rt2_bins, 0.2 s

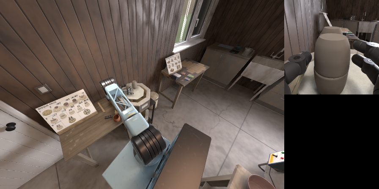R 735 -509 170, -21 -98 0, -98 21 -2, 79, tips 0 -51 176, 30 48 178, 0 51 178, -30 113 166. Base. Head -52 46. Camera -11 139 1031, 42 -55 -72, -79 -61 0

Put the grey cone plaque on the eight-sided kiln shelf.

0 128 128 128 128 128 128 116 128 128 128 128 128 128 128 128 128 128 132 124 128 128 128 128 128
